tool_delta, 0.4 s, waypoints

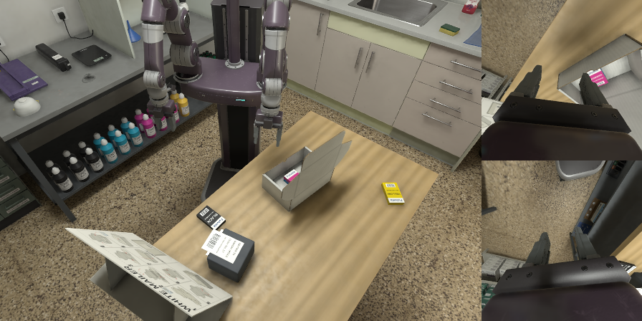R -313 850 958, 1 100 -1, 98 -1 -19, 49. L 90 848 865, -5 98 -21, 98 0 -19, 75. Base. Camera 993, -1 74 67, 100 1 0

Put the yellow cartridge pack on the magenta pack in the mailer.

R501501499500500500500 L546646499498493495500 B500500500
